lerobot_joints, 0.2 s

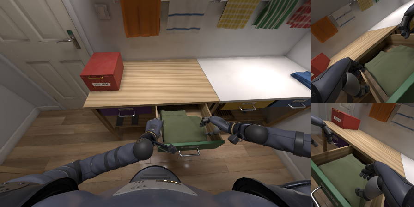R joints -23 95 -21 128 22 -9 68, 370 -279 178, 2 30 -95, 92 37 13, 36, tips 15 22 124, 21 72 125, 4 72 125, -12 72 122, -27 75 109. L joints 15 21 -68 130 -20 -84 62, 367 -26 178, 24 -18 -95, -94 19 -27, 40, tips 15 -19 125, 21 -75 125, 4 -75 125, -12 -75 122, -28 -77 109. Torso joints 679. Base. Head 0 52. Camera 125 0 728, 62 0 -79, 0 -100 0
{"right_j1.pos": -23.0, "right_j2.pos": 95.0, "right_j3.pos": -20.8, "right_j4.pos": 127.8, "right_j5.pos": 22.2, "right_j6.pos": -8.8, "right_j7.pos": 67.8, "right_grip.pos": 37, "right_thumb_x.pos": 14.9, "right_thumb_y.pos": 21.5, "right_thumb_z.pos": 124.5, "right_index_x.pos": 20.8, "right_index_y.pos": 71.7, "right_index_z.pos": 125.0, "right_middle_x.pos": 4.0, "right_middle_y.pos": 72.4, "right_middle_z.pos": 125.3, "right_ring_x.pos": -12.1, "right_ring_y.pos": 72.4, "right_ring_z.pos": 122.0, "right_little_x.pos": -27.4, "right_little_y.pos": 74.6, "right_little_z.pos": 109.1, "left_j1.pos": 15.5, "left_j2.pos": 20.9, "left_j3.pos": -68.4, "left_j4.pos": 130.3, "left_j5.pos": -20.2, "left_j6.pos": -83.5, "left_j7.pos": 61.6, "left_grip.pos": 42, "left_thumb_x.pos": 14.9, "left_thumb_y.pos": -19.3, "left_thumb_z.pos": 124.6, "left_index_x.pos": 21.3, "left_index_y.pos": -74.6, "left_index_z.pos": 125.4, "left_middle_x.pos": 3.9, "left_middle_y.pos": -74.8, "left_middle_z.pos": 125.5, "left_ring_x.pos": -12.3, "left_ring_y.pos": -75.2, "left_ring_z.pos": 121.8, "left_little_x.pos": -27.9, "left_little_y.pos": -76.8, "left_little_z.pos": 109.4, "t1.pos": 678.9, "forward.pos": 0.0, "left.pos": 0.0, "turn_left.pos": 0.0, "pan.pos": 0.1, "tilt.pos": 52.0}

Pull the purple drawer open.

{"right_j1.pos": -23.0, "right_j2.pos": 95.0, "right_j3.pos": -20.7, "right_j4.pos": 127.8, "right_j5.pos": 22.2, "right_j6.pos": -8.9, "right_j7.pos": 67.8, "right_grip.pos": 37, "right_thumb_x.pos": 14.9, "right_thumb_y.pos": 21.8, "right_thumb_z.pos": 124.4, "right_index_x.pos": 20.7, "right_index_y.pos": 71.8, "right_index_z.pos": 125.0, "right_middle_x.pos": 4.0, "right_middle_y.pos": 72.5, "right_middle_z.pos": 125.3, "right_ring_x.pos": -12.1, "right_ring_y.pos": 72.5, "right_ring_z.pos": 122.0, "right_little_x.pos": -27.4, "right_little_y.pos": 74.8, "right_little_z.pos": 109.1, "left_j1.pos": 14.2, "left_j2.pos": 27.0, "left_j3.pos": -69.9, "left_j4.pos": 132.6, "left_j5.pos": -27.9, "left_j6.pos": -82.0, "left_j7.pos": 63.8, "left_grip.pos": 45, "left_thumb_x.pos": 15.0, "left_thumb_y.pos": -17.5, "left_thumb_z.pos": 124.6, "left_index_x.pos": 21.3, "left_index_y.pos": -75.8, "left_index_z.pos": 125.4, "left_middle_x.pos": 3.9, "left_middle_y.pos": -75.9, "left_middle_z.pos": 125.5, "left_ring_x.pos": -12.3, "left_ring_y.pos": -76.3, "left_ring_z.pos": 121.7, "left_little_x.pos": -27.9, "left_little_y.pos": -78.0, "left_little_z.pos": 109.4, "t1.pos": 679.1, "forward.pos": -0.1, "left.pos": 0.0, "turn_left.pos": 0.0, "pan.pos": 0.0, "tilt.pos": 52.0}
